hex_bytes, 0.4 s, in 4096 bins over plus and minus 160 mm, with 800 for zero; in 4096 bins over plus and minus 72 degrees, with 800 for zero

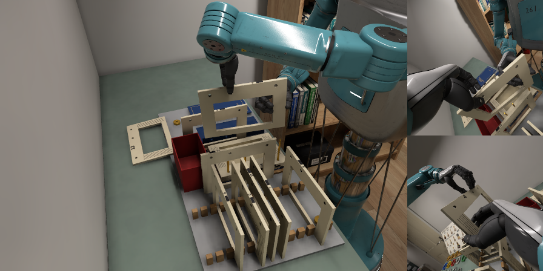R 169 484 694, 8 -1 -100, -100 -1 -8, 29, tips 17 25 124, 23 69 125, 6 68 125. L 41 402 674, 8 99 6, 5 6 -100, 19, tips 15 -31 124, 23 -65 125, 6 -65 125. Base. Camera 748, -3 64 77, 100 5 0

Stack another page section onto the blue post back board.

800800800800800800DB87EC80C7FB8008008008008008008087FE758800800800CC4800800800800800800800800800800800800
